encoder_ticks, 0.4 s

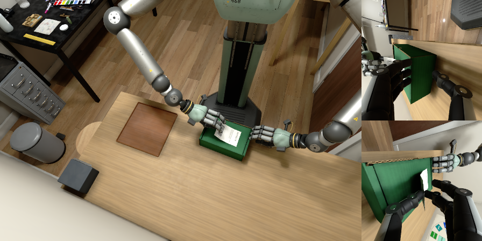R joints 74 47 -116 102 -5 14 58, 496 -29 934, 12 84 -53, 8 52 85, 0, tips 0 -4 142, 23 29 147, 0 11 145, -23 29 147. L joints 59 51 -94 82 -38 38 24, 480 148 882, -11 -83 -55, 8 55 -83, 43, tips 0 31 145, 23 -29 147, 0 -29 147, -23 -29 147. Torso joints 839. Base. Camera 915 12 1774, -43 -22 -88, -29 95 -9
2896,2584,723,3205,1989,2212,2710,0,0,-4,142,23,29,147,0,11,145,-23,29,147,2722,2630,980,2981,1613,2481,2320,43,0,31,145,23,-29,147,0,-29,147,-23,-29,147,839,0,0,2048

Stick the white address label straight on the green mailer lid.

2925,2570,708,3211,1942,2181,2722,0,0,-3,142,23,29,146,0,8,144,-23,29,146,2720,2626,975,2981,1611,2465,2321,28,0,31,144,23,-18,145,0,-20,145,-23,-21,145,839,0,0,2048
